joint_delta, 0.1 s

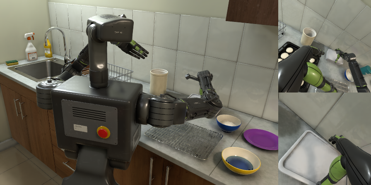R joints 72 37 -56 53 46 -66 31, 692 -390 958, 1 -1 -100, 95 -32 1, 96, tips 15 -34 109, 21 127 109, 4 128 111, -13 128 107, -30 123 85. L joints 83 18 -38 104 67 -87 104, 473 -55 1281, -8 -87 -49, -97 -5 24, 96, tips 15 12 123, 21 -106 124, 4 -106 125, -13 -107 122, -28 -104 102. Torso joints 430. Base. Camera -681 -322 1575, 89 22 -40, 25 -97 3

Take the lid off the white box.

R493499500499498506501500t500500500i500500500m500500500r500500500l500500501 B500500500
